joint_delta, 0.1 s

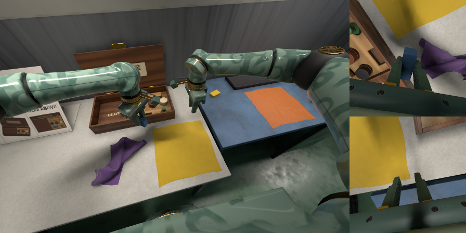R joints 95 35 -100 92 -121 94 -63, 514 -177 911, -1 0 -100, 100 4 -1, 28. L joints 94 19 -99 91 116 -96 -28, 488 58 919, 0 0 -100, -78 63 0, 22. Torso joints 320. Base. Head -12 52. Camera 146 -16 1349, 60 -13 -79, -21 -98 0

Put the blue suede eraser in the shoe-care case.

L503474497430511506547479 B500500500 E500500
